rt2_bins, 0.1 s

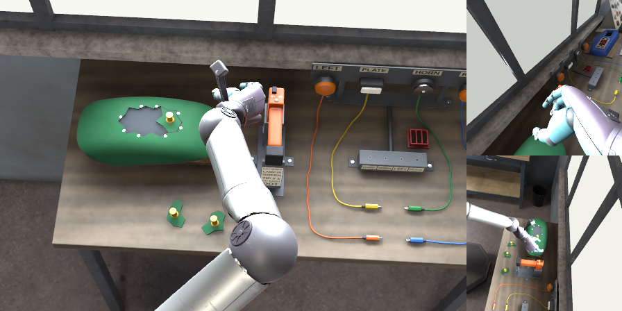R 721 -137 235, 56 44 -70, 43 -88 -21, 30, tips 15 16 125, 15 78 125, 6 44 75, -10 40 66, -21 40 59. Camera -95 -200 1649, 42 3 -90, 9 -100 1

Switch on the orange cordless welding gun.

0 131 112 129 135 134 112 176 128 128 128 128 128 128 128 128 128 128 128 128 128 128 128
